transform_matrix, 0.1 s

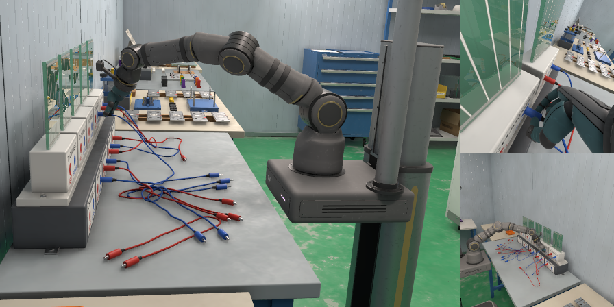R 631 -256 125, 42 21 -88, -1 -97 -23, 1, tips 14 29 90, 16 47 91, 6 38 52. Base. Camera 502 1275 439, -16 -95 -26, -99 15 5
matrix: 0.905 -0.005 0.424 0.631 -0.103 -0.973 0.208 -0.256 0.412 -0.232 -0.881 0.125; gripper: 0.001; thumb: 0.014 0.029 0.090; index: 0.016 0.047 0.091; middle: 0.006 0.038 0.052
base: 0.000 0.000 0.000

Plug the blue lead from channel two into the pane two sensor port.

matrix: 0.905 0.003 0.426 0.637 0.015 -1.000 -0.024 -0.256 0.425 0.028 -0.905 0.125; gripper: 0.000; thumb: 0.017 0.048 0.080; index: 0.019 0.029 0.079
